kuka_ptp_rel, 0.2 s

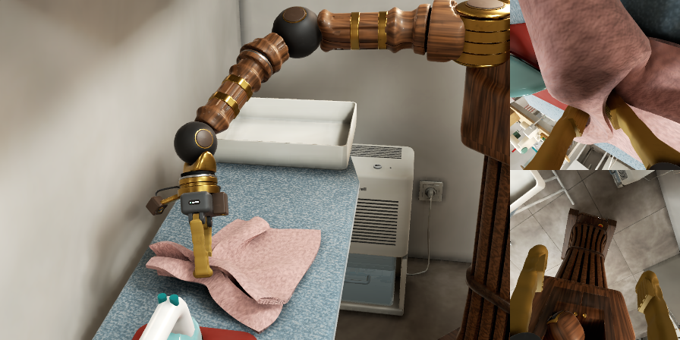R joints 130 11 83 94 129 89 -100, 365 17 1194, 0 0 -100, 0 -100 0, 100. L joints 92 39 -65 75 45 -41 -36, 87 788 899, -54 29 -79, 62 -50 -61, 10. Torso joints 422. Camera -731 1180 1566, 75 -46 -48, -54 -84 -4

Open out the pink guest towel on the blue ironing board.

R: PTP_REL {A1 0.01, A2 -0.07, A3 0.01, A4 -0.04, A5 0.01, A6 0.01, A7 0.03}
L: PTP_REL {A1 0.31, A2 0.29, A3 0.22, A4 -0.06, A5 -0.04, A6 0.37, A7 -0.53}
L: GRIP(6.3)
